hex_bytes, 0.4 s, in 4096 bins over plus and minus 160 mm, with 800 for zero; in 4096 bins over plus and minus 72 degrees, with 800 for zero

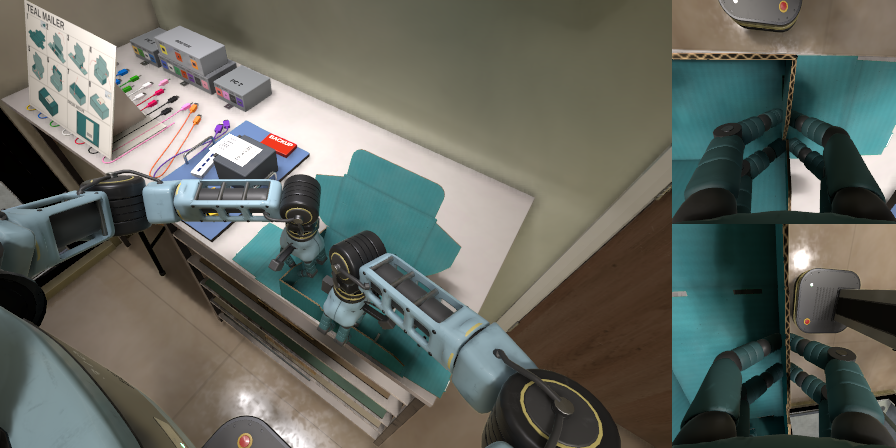R 33 683 265, -7 99 -12, -57 -14 -81, 0, tips 18 -7 128, 19 6 127, -19 6 128, -19 -6 127. L -49 685 408, -2 100 2, -83 -3 56, 0, tips 17 6 131, 19 -7 129, -19 -4 128, -19 11 129. Base. Camera 1591, 3 80 61, 100 -3 0

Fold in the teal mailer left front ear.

8107F0802804808804FFF8008008008008008008008008008008008007C18277587FE7FA7FEFED8008008008007F4807800800800800811807800800800
